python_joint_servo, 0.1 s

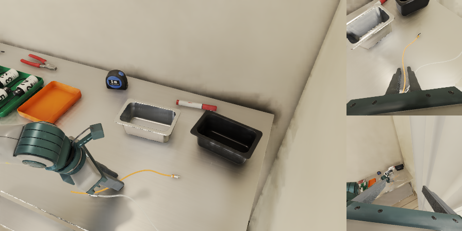R joints 105 32 -57 136 -83 66 65, 375 55 625, 20 76 -62, 83 -46 -31, 128. L joints -33 24 34 122 -162 82 46, 263 620 16, 22 37 -90, 86 -50 0, 22. Torso joints 888. Camera 563 323 650, -28 64 -71, 92 39 -2
right.servo_j([1.838, 0.550, -0.994, 2.378, -1.451, 1.147, 1.132])
right.gripper.move(0.128)
left.servo_j([-0.579, 0.419, 0.591, 2.122, -2.822, 1.439, 0.811])
left.gripper.move(0.022)
torso.move(0.888)

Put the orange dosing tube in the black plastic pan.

right.servo_j([1.838, 0.550, -0.993, 2.377, -1.450, 1.147, 1.131])
left.servo_j([-0.580, 0.421, 0.594, 2.125, -2.816, 1.446, 0.811])
